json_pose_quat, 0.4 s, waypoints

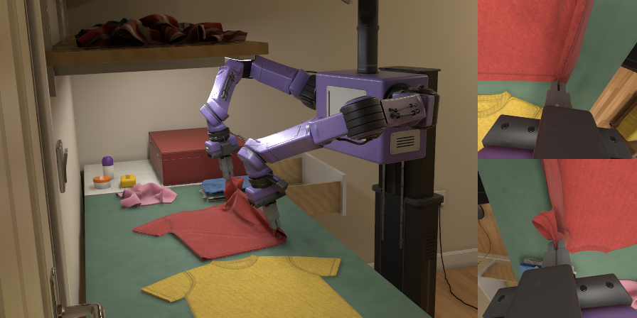R 417 -233 916, -19 0 -98, 98 -2 -19, 5. L 425 76 844, -26 1 -97, -96 4 26, 2. Base. Camera 1212 1486 1398, -43 -88 -22, -90 44 -4
{"right": {"position": [0.417, -0.233, 0.916], "rotation": [0.065, -0.712, -0.696, 0.066], "gripper": 0.005}, "left": {"position": [0.425, 0.076, 0.844], "rotation": [0.092, 0.688, -0.714, -0.093], "gripper": 0.002}, "base": [0.000, 0.000, 0.000]}

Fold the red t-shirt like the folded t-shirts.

{"right": {"position": [0.491, -0.233, 0.879], "rotation": [0.081, -0.633, -0.764, 0.101], "gripper": 0.007}, "left": {"position": [0.457, 0.076, 0.829], "rotation": [0.128, 0.682, -0.708, -0.131], "gripper": 0.000}}
